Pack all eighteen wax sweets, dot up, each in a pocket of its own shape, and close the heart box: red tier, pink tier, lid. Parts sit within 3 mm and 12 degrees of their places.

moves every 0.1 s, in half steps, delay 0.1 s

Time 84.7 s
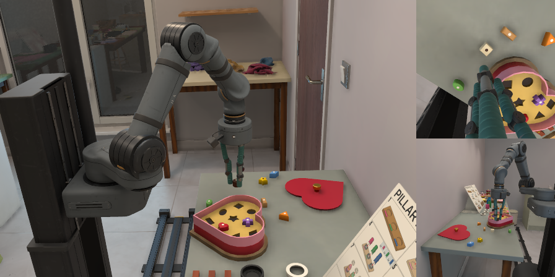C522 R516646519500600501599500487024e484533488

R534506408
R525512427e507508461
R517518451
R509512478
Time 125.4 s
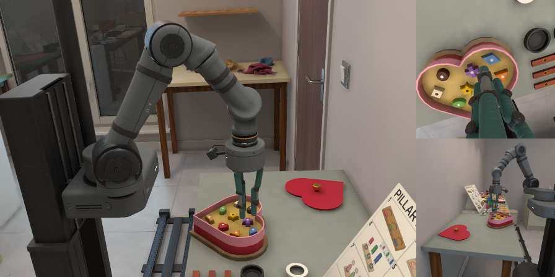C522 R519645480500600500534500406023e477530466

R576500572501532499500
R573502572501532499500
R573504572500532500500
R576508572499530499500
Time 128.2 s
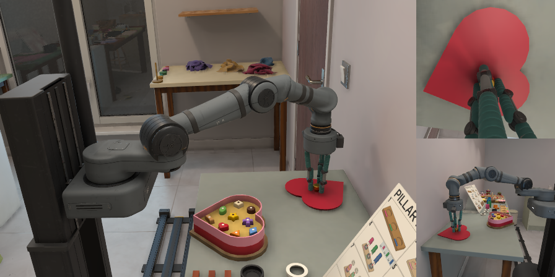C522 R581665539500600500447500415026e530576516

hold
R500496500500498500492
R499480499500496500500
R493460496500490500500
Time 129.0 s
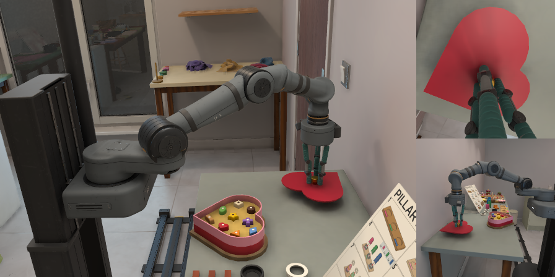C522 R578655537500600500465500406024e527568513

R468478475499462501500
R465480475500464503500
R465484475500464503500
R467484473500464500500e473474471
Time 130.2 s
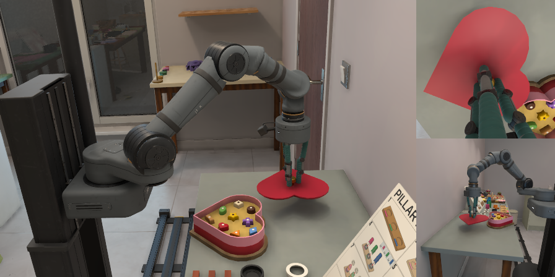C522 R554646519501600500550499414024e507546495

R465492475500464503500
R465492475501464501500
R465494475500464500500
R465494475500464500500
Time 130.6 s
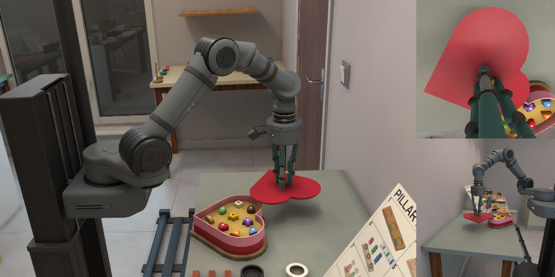C522 R547644514501600500570500429024e503542491

R464494476499464501500
R463494475499464501500
R465494475499464501500
R465494475501464501500
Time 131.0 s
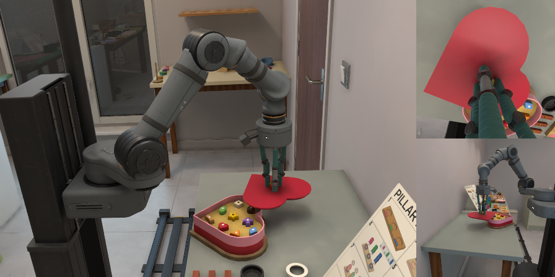C522 R539643508501600500589499454024e495537485

R464496476501462501500
R464496476499464501500
R464496476499464501500
R464498476500464500500
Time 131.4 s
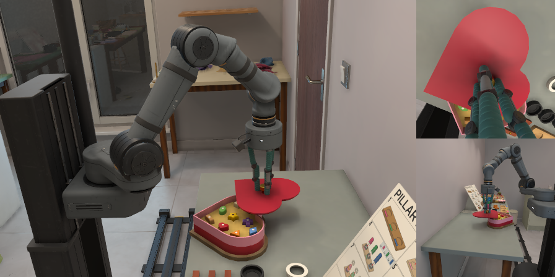C522 R531642503500600500598500481024e489533481

R463498475500464500500
R463498475499464501500
R464498476499464501500
R464500476500464500500
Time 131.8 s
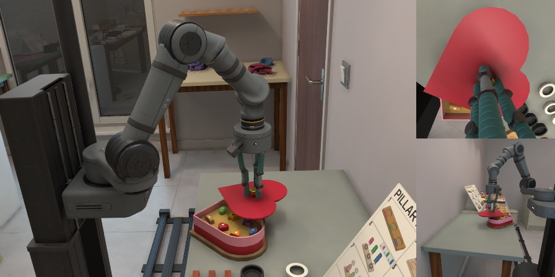C522 R523642498501600500600500505024e484531478

R461502476500464503500
R464502476500464503500
R464506476500462500500
R465508478500466500500
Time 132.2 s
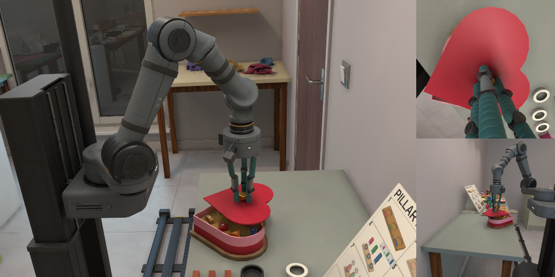C522 R515643493500600500594500533024e478529474

R469510482500478500500
R479514487499488501500
R489510491
hold
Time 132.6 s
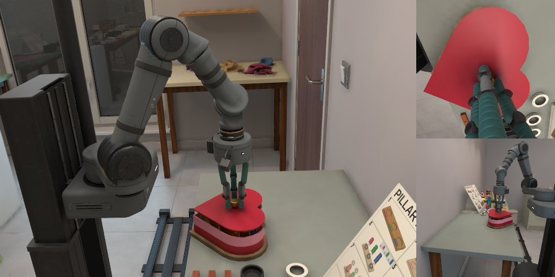C522 R509645489500600500588500548024e475528472

hold
R501508501e500508500
R501516501
R500516500499502499500
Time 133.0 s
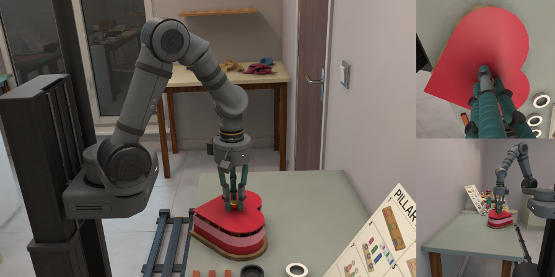C522 R509647489500600499588501547024e475529472

R500512500
R500512500500500500500
R500510500
hold
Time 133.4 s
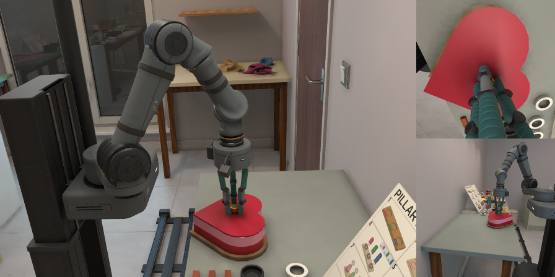C522 R510650489500600499588500547024e477530473

hold
R499502499500500500514
hold
hold
hold
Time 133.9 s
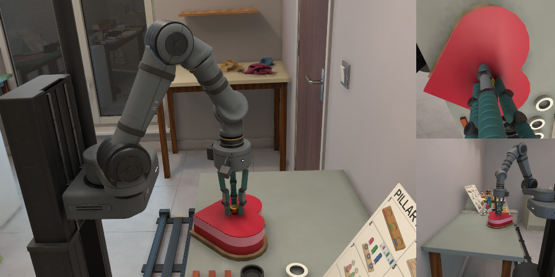C522 R509650489500600499588500547034e477530473

R500496500
R500478500
R500456500
R501432501
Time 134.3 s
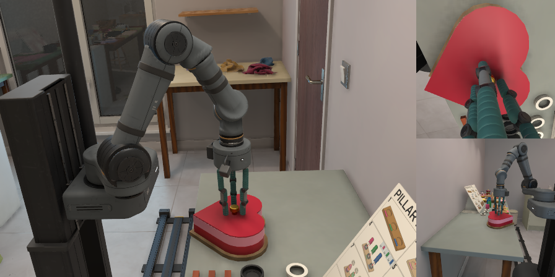C522 R509648489500600499588500547039e476529472

R500414503500500500540
R500406500500500500540
R500406500499500501540
R500422500499500501540
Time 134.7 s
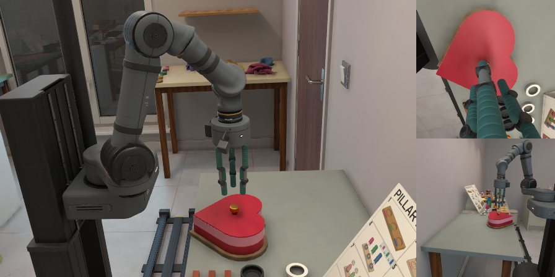C522 R509630489501600500588499547045e465524467

R501444501499500501540
R500472500500500503540
R500492500501500501540
R500500500500500500540
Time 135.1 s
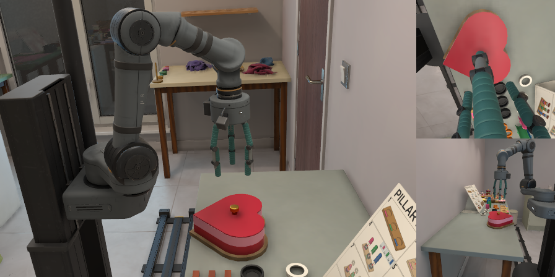C522 R509617489500600499588500547083e461522465

R500500500500500500540
R500500503
hold
hold
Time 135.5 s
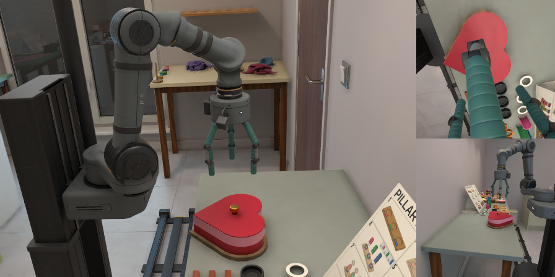C522 R509617489500600500588500547115e461522465

hold
hold
hold
hold
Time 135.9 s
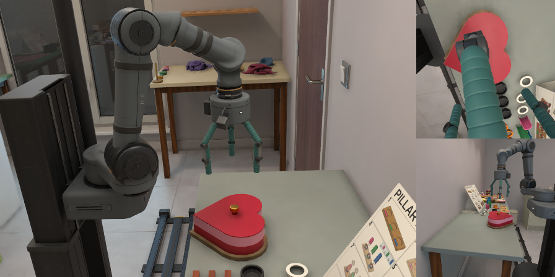C522 R509617489500600500588500547128e461522465

hold
hold
hold
hold
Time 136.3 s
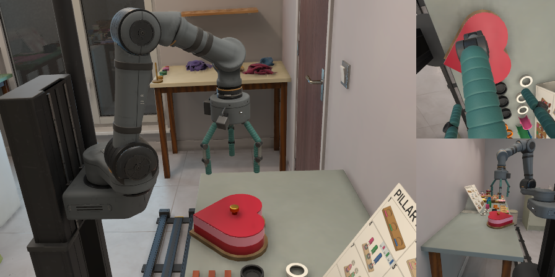C522 R509617489500600500588500547128e461522465

hold
hold
hold
hold
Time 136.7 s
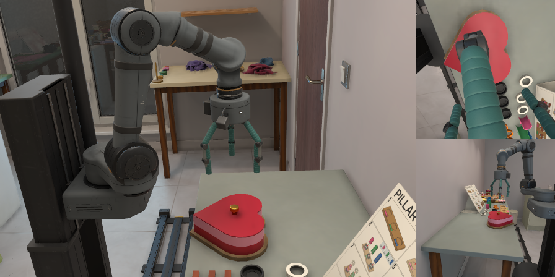C522 R509617489500600500588500547128e461522465

done
